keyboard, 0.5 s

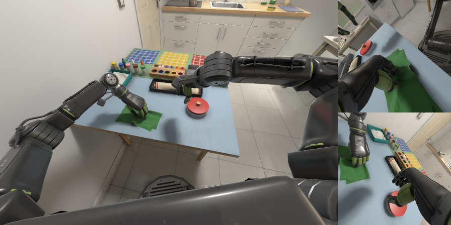R 59 349 356, -3 100 4, -41 -5 91, 38, tips 15 20 124, 21 74 126, 4 73 125, -12 74 121, -28 76 109. L -166 502 366, 1 100 0, -96 1 28, 20, tips 15 -28 125, 21 -63 126, 4 -62 125, -12 -60 122, -28 -61 109. Base. Camera 518, 0 79 61, 100 0 0

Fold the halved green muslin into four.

L> x19 thumb 0 -7 0 index 0 7 1 middle 0 7 0 ring 0 8 0 little 0 9 0
